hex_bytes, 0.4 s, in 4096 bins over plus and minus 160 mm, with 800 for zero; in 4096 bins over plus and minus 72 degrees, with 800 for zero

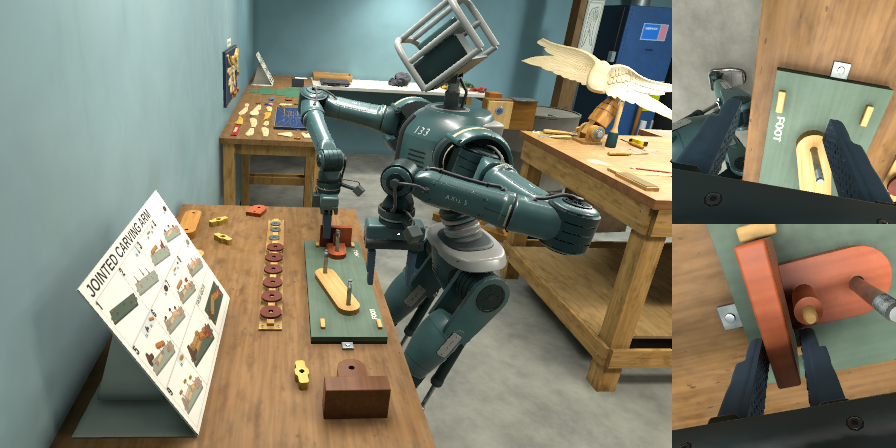R 8 568 1329, 0 100 0, 8 0 -100, 25. L 136 477 898, 1 100 0, -100 1 -3, 64. Base. Camera 631, 2 38 93, 100 -6 0

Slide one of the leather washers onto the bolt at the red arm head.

7DB6C753980C7F78A6C4C416A808698008027F16A6800800800
